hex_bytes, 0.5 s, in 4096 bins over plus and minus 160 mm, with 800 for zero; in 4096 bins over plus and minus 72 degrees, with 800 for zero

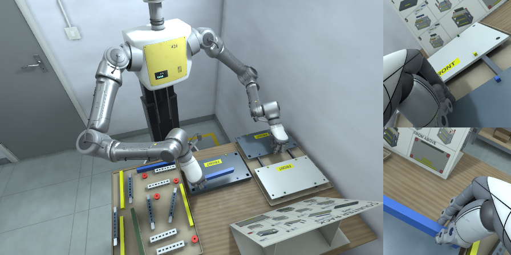R 24 767 451, 19 95 26, 37 18 -91, 9, tips 16 35 137, 25 60 136, 6 60 136, -11 44 71. L 418 838 644, 6 98 -20, -27 21 94, 0, tips 22 -48 87, 19 -52 135, 7 -47 80, -11 -44 71. Base. Camera 871, -2 71 71, 100 2 0

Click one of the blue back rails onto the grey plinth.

9348B39377577B0842FFF8008008008008008008008008008008008007F8801803800800800FFF8008008007FC8137FA800800800800800800800800800
